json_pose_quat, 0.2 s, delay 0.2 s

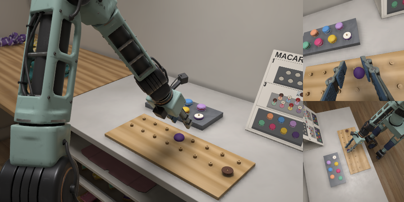R 612 -10 881, 64 -4 -77, -16 -98 -8, 43. Camera -259 -383 1421, 78 43 -44, 47 -88 -3
{"arm": {"position": [0.612, -0.010, 0.881], "rotation": [0.011, -0.936, 0.089, -0.339], "gripper": 0.043}}

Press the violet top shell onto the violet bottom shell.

{"arm": {"position": [0.601, -0.011, 0.867], "rotation": [0.013, -0.937, 0.085, -0.339]}}
